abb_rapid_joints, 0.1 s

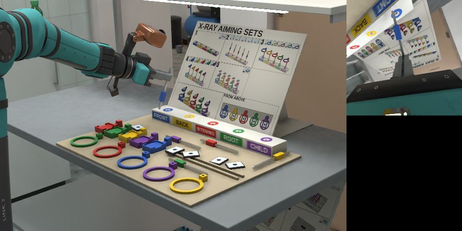R joints -55 4 107 -83 40 112, 618 546 150, 92 20 -35, -12 97 23, 4. Camera 92 -961 545, 32 90 -31, 94 -35 -4
MoveAbsJ [-54.9,3.5,107.0,-82.7,39.7,112.3], vmax, fine, tool0;
g_MoveTo 3.7;

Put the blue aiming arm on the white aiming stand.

MoveAbsJ [-55.0,3.9,109.4,-100.3,37.6,118.5], vmax, fine, tool0;
g_MoveTo 0.5;
